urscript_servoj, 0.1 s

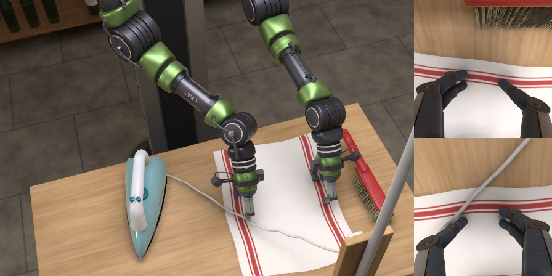R joints -35 20 55 -35 -48 -122, 548 54 25, 0 0 -100, -100 9 0, 55, tips 0 -37 146, 12 36 147, -12 36 147. L joints 7 8 72 12 -41 161, 568 268 25, -1 0 -100, 100 -9 -1, 55, tips 0 37 145, 12 -36 147, -12 -36 147. Torso joints 813. Camera 1277 -198 1299, -60 13 -79, 28 96 -5
servoj([-0.6180, 0.3516, 0.9515, -0.6041, -0.8300, -2.1272]) # right
rq_move(143) # right
set_thumb([0.000, -0.037, 0.146]) # right
set_index([0.012, 0.036, 0.147]) # right
set_middle([-0.012, 0.036, 0.147]) # right
servoj([0.1257, 0.1399, 1.2498, 0.2106, -0.7179, 2.8163]) # left
rq_move(144) # left
set_thumb([0.000, 0.037, 0.145]) # left
set_index([0.012, -0.036, 0.147]) # left
set_middle([-0.012, -0.036, 0.147]) # left
set_torso([0.813])

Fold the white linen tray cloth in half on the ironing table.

servoj([-0.6011, 0.3616, 0.9088, -0.6144, -0.7933, -2.1192]) # right
servoj([0.1275, 0.1483, 1.2093, 0.2191, -0.6846, 2.8045]) # left
